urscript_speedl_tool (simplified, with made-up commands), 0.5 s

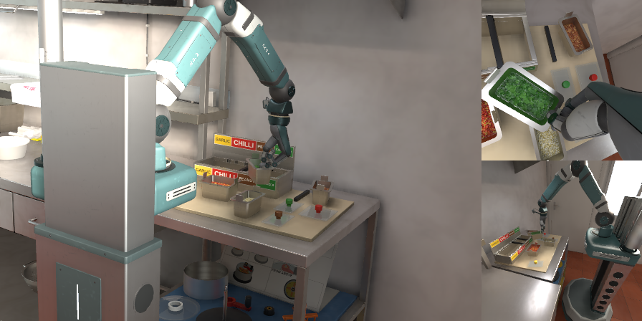R 89 444 1668, -62 78 -8, 78 63 5, 0, tips 35 55 116, 21 46 119, 5 40 64. Base. Camera 1395, 1 25 97, 100 -5 0

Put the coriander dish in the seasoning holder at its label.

speedl(in_tool([0.160, -0.002, -0.021, 0.03, 0.59, 0.90]), a=5)
rq_move(255)
set_thumb([-0.006, -0.010, 0.006])
set_index([0.000, 0.000, 0.000])
set_middle([0.000, 0.000, 0.000])
set_base([0.000, 0.000, 0.000])
